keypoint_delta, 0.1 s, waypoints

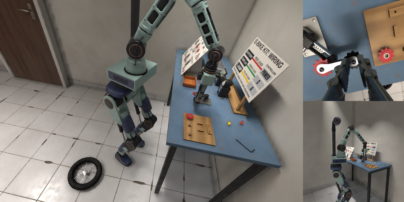R 346 558 696, 0 100 0, -16 0 -99, 20. Base. Camera 662, 7 66 75, 99 -11 0

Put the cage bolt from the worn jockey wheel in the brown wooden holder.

R500500500497500481503500520 B500500500
